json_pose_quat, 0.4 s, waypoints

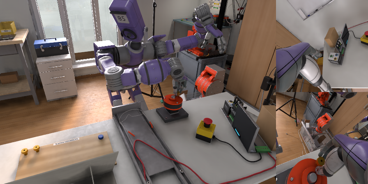R 430 122 133, 1 0 -100, -53 85 0, 28, tips 15 25 124, 23 68 125, 7 68 126, -10 40 66. L 380 372 335, 0 0 -100, -94 -34 0, 96, tips 15 12 123, 21 -106 124, 4 -106 125, -13 -107 122. Base. Camera 1212 -469 688, -79 35 -50, 41 91 -1
{"right": {"position": [0.430, 0.122, 0.133], "rotation": [0.003, -0.274, 0.962, -0.001], "gripper": 0.028, "thumb": [0.015, 0.025, 0.124], "index": [0.023, 0.068, 0.125], "middle": [0.007, 0.068, 0.126], "ring": [-0.010, 0.040, 0.066]}, "left": {"position": [0.380, 0.372, 0.335], "rotation": [0.001, 0.818, -0.575, -0.001], "gripper": 0.096, "thumb": [0.015, 0.012, 0.123], "index": [0.021, -0.106, 0.124], "middle": [0.004, -0.106, 0.125], "ring": [-0.013, -0.107, 0.122]}, "base": [0.000, 0.000, 0.000]}

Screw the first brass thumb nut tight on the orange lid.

{"right": {"position": [0.429, 0.122, 0.132], "rotation": [0.002, -0.160, 0.987, -0.001], "gripper": 0.007, "thumb": [0.015, 0.028, 0.124], "index": [0.024, 0.061, 0.126], "middle": [0.007, 0.062, 0.126]}}
